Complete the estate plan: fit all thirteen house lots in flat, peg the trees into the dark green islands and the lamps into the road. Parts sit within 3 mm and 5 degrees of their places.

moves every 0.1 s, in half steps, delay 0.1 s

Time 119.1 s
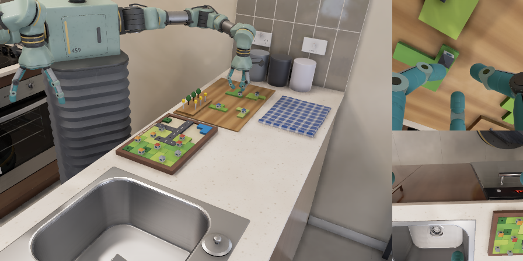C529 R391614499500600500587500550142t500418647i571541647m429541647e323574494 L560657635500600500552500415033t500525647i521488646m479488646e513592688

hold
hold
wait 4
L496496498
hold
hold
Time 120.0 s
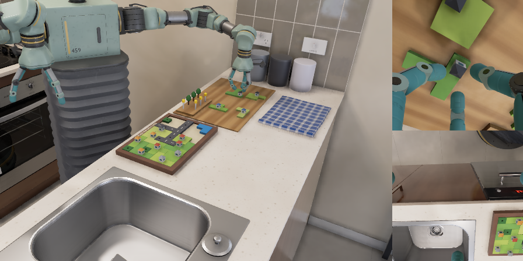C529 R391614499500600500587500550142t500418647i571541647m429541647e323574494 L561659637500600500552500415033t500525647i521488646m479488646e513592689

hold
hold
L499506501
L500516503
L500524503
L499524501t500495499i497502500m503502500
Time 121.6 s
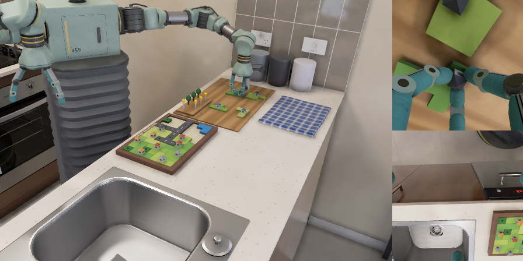C529 R391614499500600500587500550142t500418647i571541647m429541647e323574494 L561665637500600500552500415016t500518646i514492645m487492646e514592688

L497478500
L496464496500498500500m504504498
L487456480500490500500
L476456459500482500500
L466460433500470500500
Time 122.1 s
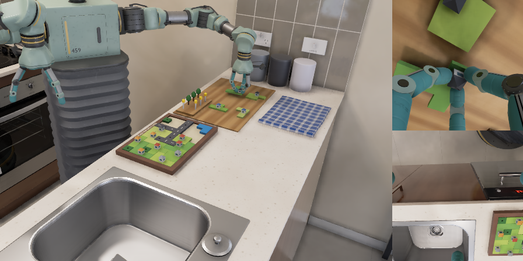C529 R391614499500600500587500550142t500418647i571541647m429541647e323574494 L560660635500600500555500417016t500517646i513492646m487492646e514591688

L457466412500460500500
L451472396500454500500
L444476388500450500500
L443482387500448500500
L443486387497448500500
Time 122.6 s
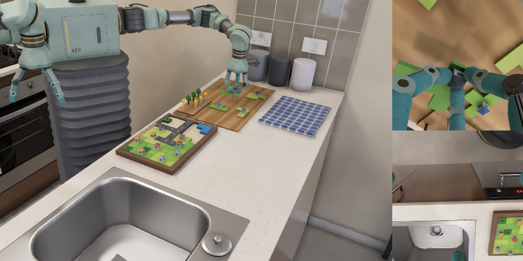C529 R391614499500600500587500550142t500418647i571541647m429541647e323574494 L551654614501600500578500438016t500517646i513492646m487492646e521588676

L443490387497448500500e534476412
L443492387499448499500e533472402
L443492384500448500500
L444494386500446500500
L443496387499446501500
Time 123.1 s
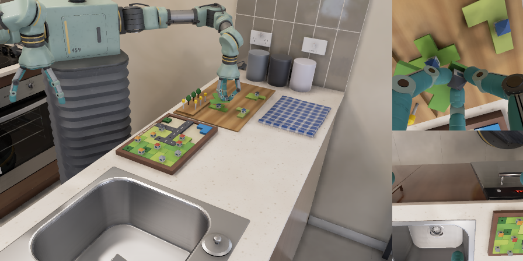C529 R391614499500600500587500550142t500418647i571541647m429541647e323574494 L539652589501600500596499473016t500517646i513492646m487492646e527583656

L443500387497446500500i498502499
L444500386497448500500
L443502387499448499500
L444506388499448499500
L447508391499450499500
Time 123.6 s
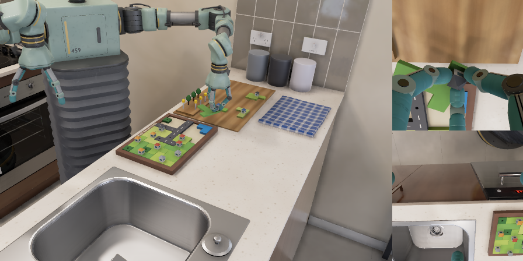C529 R391614499500600500587500550142t500418647i571541647m429541647e323574494 L528653566501600500600499509016t500517646i513492646m487492646e529582636

L449510400497454500500
L455512412497458500500
L461514427497466500500e483514419
L472518442497472500500e483512434
L481520461497482500500
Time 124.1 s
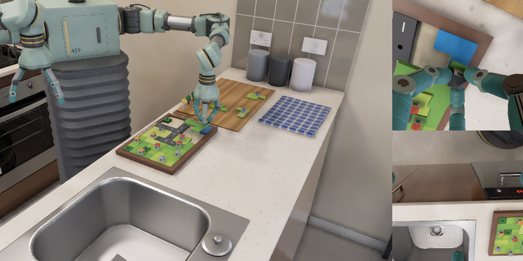C529 R391614498500600500587500550142t500418647i571541647m429541647e323574494 L517656544502600500591499542016t500517646i513492646m487492646e527585614

L487522477500488500500
L492514491500494500500
hold
hold
hold
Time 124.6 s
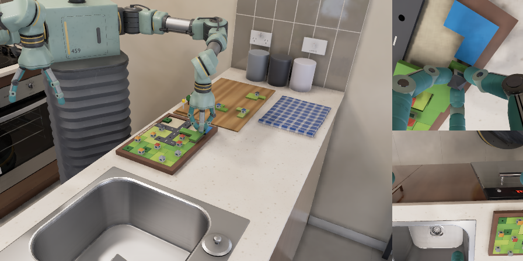C529 R391614499500600500587500550142t500418647i571541647m429541647e323574494 L514660539502600500586499550016t500517646i513492646m487492646e525587607

hold
hold
L501498501
hold
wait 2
L498500504497502500500
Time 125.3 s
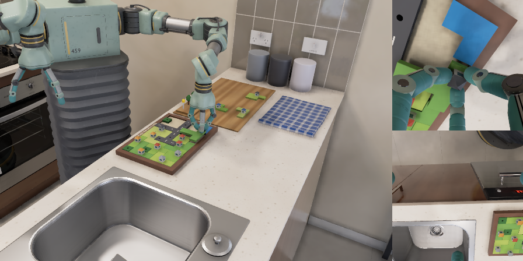C529 R391614499500600500587500550142t500418647i571541647m429541647e323574494 L515660539502600499587499550016t500517646i513492646m487492646e525587608

L500504503
L500506503497502500500
L500506503
L500506503
L499508501
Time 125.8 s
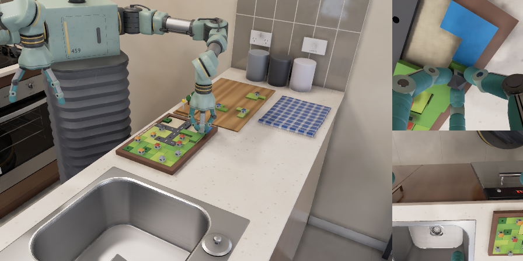C529 R391614499500600500587500550142t500418647i571541647m429541647e323574494 L515662539502600498587500549016t500517646i513492646m487492646e525588609

L499510501t500496498m505503497
L497512503
hold
hold
Lm505504497
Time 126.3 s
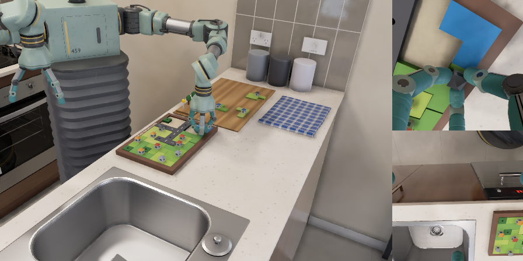C529 R391614499500600500587500550142t500418647i571541647m429541647e323574494 L515664539502600498587500549016t500517646i514492646m488492646e525589608

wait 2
Lt500498499i499501500m503502499
Lt500499500i499500500m500500501
Lt500502500i501499500m499499500
L500498503t500503500i503498500m498499500
Lt500504500i504498500m497498499
Lt500506500i505498500m494497500
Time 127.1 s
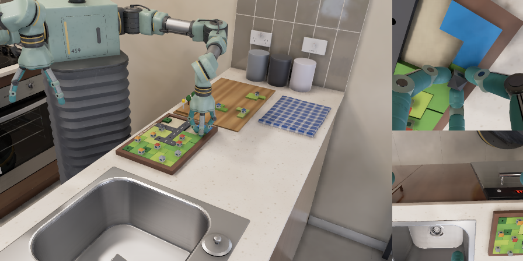C529 R391614499500600500587500550142t500418647i571541647m429541647e323574494 L515664539502600498587500549021t500519646i516490646m486490646e525589608

Lt500506500i504498500
L499498501t500506501i503498501m496499501
hold
Lt500503501m498500500
Lm499500500
Lt500502501
hold
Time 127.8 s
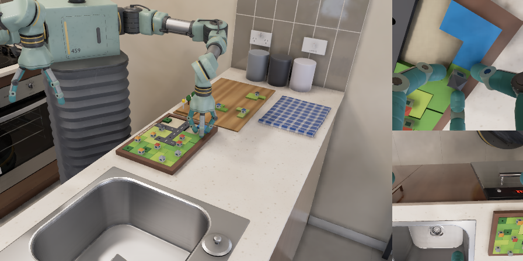C529 R391614499500600500587500550142t500418647i571541647m429541647e323574494 L515664539502600498587499549032t500525646i520488647m480488647e525589608

hold
L500480503t500501501
L503462506
L515448519t500499500
L531448540t500498500
L556454571501498501500t500498499i501500500
L576464596
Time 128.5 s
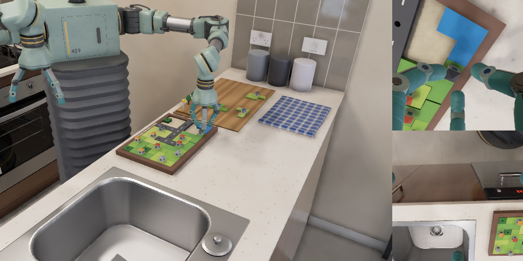C529 R391614498500600500587500550142t500418647i571541647m429541647e323574494 L518656543502600498587499549032t500525647i520488647m480488647e527584615

L592476613501498501500
L599486621501498501500
L601496622
L599500621503496500500
L592506613
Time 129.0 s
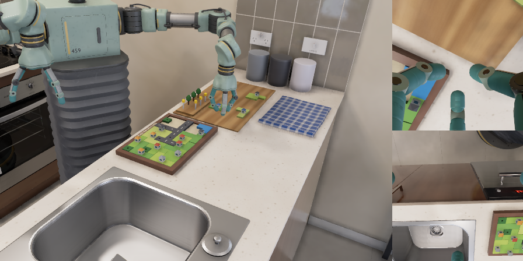C529 R391614499500600500587500550142t500418647i571541647m429541647e323574494 L540652567500600499586500550032t500524646i521488647m480488647e529584640

L584510604
L572516588501498501500
L559520573
L543524553
L528524537501498499500
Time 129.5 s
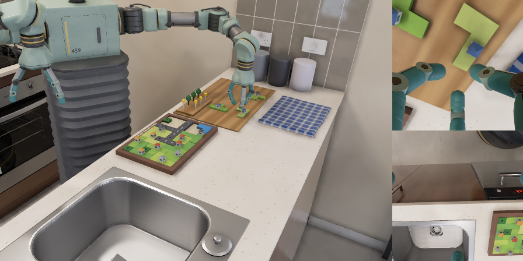C529 R391614499500600500587500550142t500418647i571541647m429541647e323574494 L557656588499600500585501552032t500524646i521488647m480488647e528586652

L513516520
hold
hold
hold
hold
L497496500
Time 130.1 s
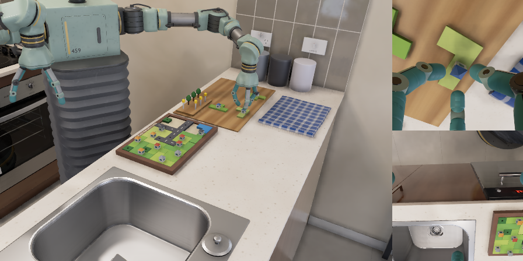C529 R391614499500600500587500550142t500418647i571541647m429541647e323574494 L560659591500600500585500553032t500524646i521488647m480488647e528587653

hold
L496496498
hold
L496496498
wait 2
L496496501
L496498501
L499506501
L500516503e503500492
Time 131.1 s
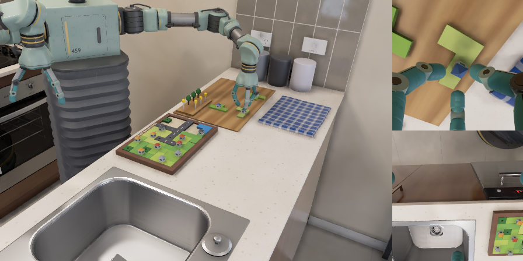C529 R391614499500600500587500550142t500418647i571541647m429541647e323574494 L560659591500600500585500553032t500524646i521488647m480488647e528587653

L500522503e503502489
L499522501t500497500i496502500m504502500e502502490
L499520501t500490500i495503500
L497512500m505503500
L497504500t500495500i495503500m505503500
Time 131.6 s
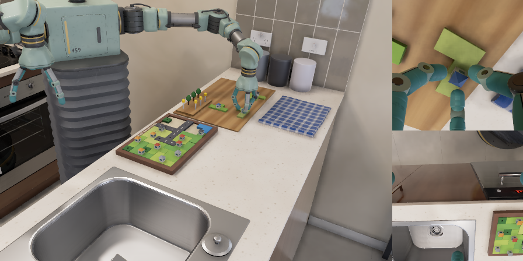C529 R391614499500600500587500550142t500418647i571541647m429541647e323574494 L560664591500600500585500553023t500518646i518490647m482490647e528588652

Lt500500499i497501500m501501500
Lt500496499i495503498m505503498
Lt500495498i494503496m506504496
Li494503497
Lm506503497
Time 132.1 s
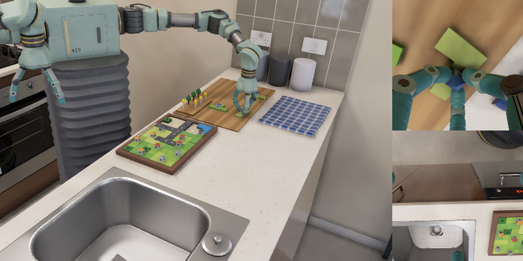C529 R391614499500600500587500550142t500418647i571541647m429541647e323574494 L560665591500600500585500553016t500514646i514492646m485492646e528588652

hold
L497494503t500496498i494502497
L496480501m506504497
L493464498499504499500
L478454490499512499500m507504497
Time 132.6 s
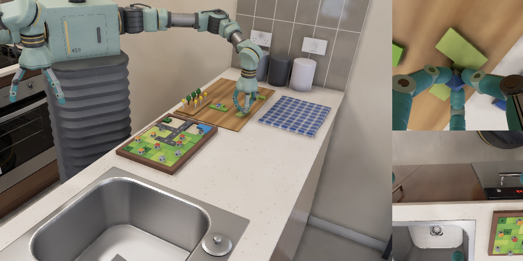C529 R391614499500600500587500550142t500418647i571541647m429541647e323574494 L560664591500600500585500553015t500514646i514492646m485491646e528588652

L457452482500522500500
L431458469500534500500
L408466459500546500500
L395474450500554500500
L389480450501556499500
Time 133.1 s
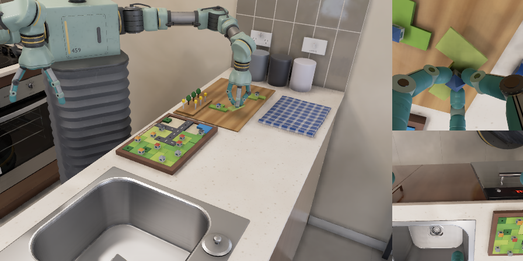C529 R391614499500600500587500550142t500418647i571541647m429541647e323574494 L548655585500600500595500532015t500514646i514492646m485492646e528585652

L388484448501558499500
L385488448500558500500e505486446
L385492448500560500500
L385496448500560500500
L388498448500558500500
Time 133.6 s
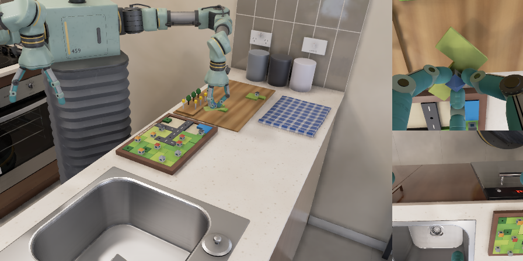C529 R391614499500600500587500550142t500418647i571541647m429541647e323574494 L526653574501600500600499492015t500514646i514492646m485492646e529583644

L388500448500558500500t500496498i494501498
L388504448500558500500
L389508450500556500500
L399512454500552500500
L408514459500546500500
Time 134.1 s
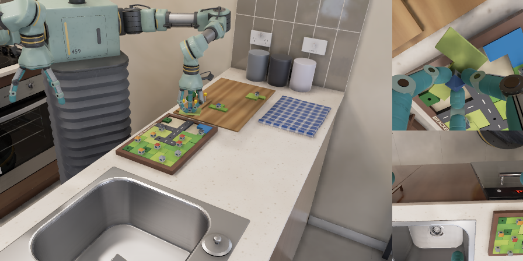C529 R391614499500600500587500550142t500418647i571541647m429541647e323574494 L499654562502600500584498446015t500513645i514492646m485491646e528581622

L424516467500540500500
L438518473500532500500e483504431
L458522484500522500500e487504450
L475524490500512500500e492510467
L489518497499506501500
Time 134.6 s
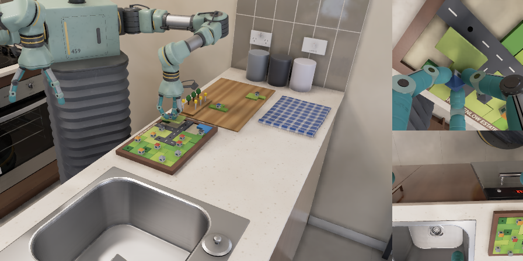C529 R391614498500600500587500550142t500418647i571541647m429541647e323573494 L484659555502600500567498426015t500513645i514492646m485491646e525582609

hold
hold
hold
hold
hold
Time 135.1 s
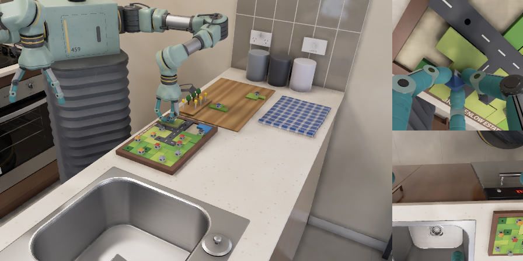C529 R391614499500600500587500550142t500418647i571541647m429541647e323573494 L484661555502600499566498425015t500513645i514492646m485491646e525583608

hold
L500498503
L501498504
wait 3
L499500501503500500500
L500502500506500503500
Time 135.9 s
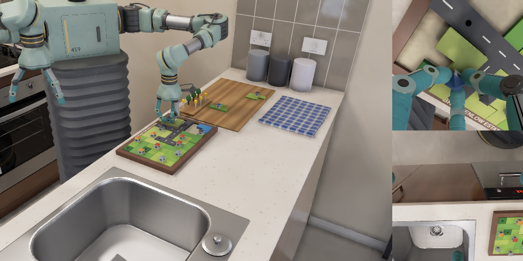C529 R391614499500600500587500550142t500418647i571541647m429541647e323573494 L484661555502600500566499425015t500513645i514492646m485491646e525584609

L500504500
L499504501
L497506503
L500508503
L500510503i493501498m507503497
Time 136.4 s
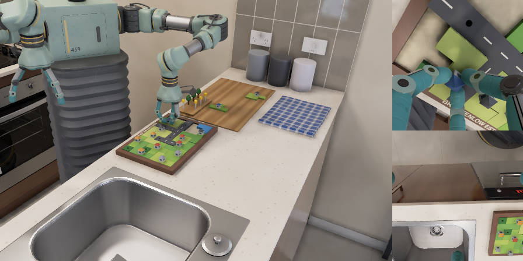C529 R391614499500600500587500550142t500418647i571541647m429541647e323573494 L484663555500600502566501425015t500513645i514492646m485491646e525585608

L500510503
hold
L499502501
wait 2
Lt500498499i496501499m503502499
Lt500501500i499500500m500501500
Lt500502500i501499500m499499500
Lt500503500i502499500m497498500
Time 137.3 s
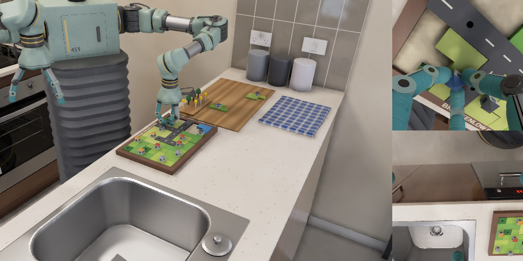C529 R391614499500600500587500550142t500418647i571541647m429541647e323573494 L484664555500600502566501425016t500514645i514491647m486491646e525585608

Lt500503500i503498500m496498500
Lt500506501i505497500m494496501
Lt500506501i505497500m493496502
Lt500505501i503498500m492496502
Lt500505501m492496502
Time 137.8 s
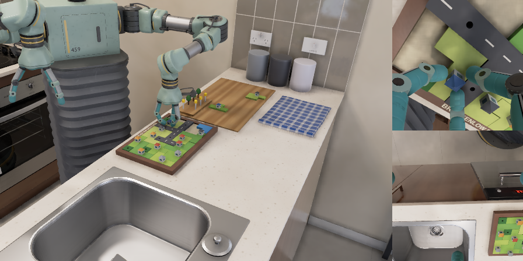C529 R391614499500600500587500550142t500418647i571541647m429541647e323573494 L484664555500600502566501425027t500521646i520488647m482489645e525585608

Lm492496502
Lt500504501
hold
Lm494497502
Lt500503501
Lm495497502
Lt500504501
L499490499
L500474500
L507460507499502499500m497498502
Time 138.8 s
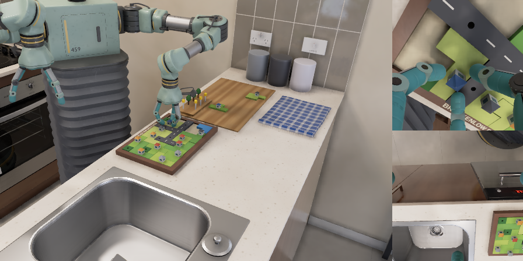C529 R391614499500600500587500550142t500418647i571541647m429541647e323573494 L484664555500600502566501425034t500524647i520488647m476487647e525585608

L519452521500504500500t500498500m504502500
L541456542500510500500t500497499m506503499
L568460563500514500500
L590470581500518500500
L603476593500520500500
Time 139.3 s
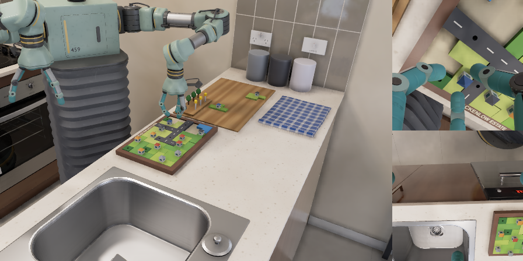C529 R390614498500600500587500550142t500418647i571541647m429541647e323573494 L493654562500600501561501421033t500524646i520488647m478488647e528579623

L607482597500522500500
L609486598500524500500
L609488598500524500500
L609492598500524500500
L609494598500524500500
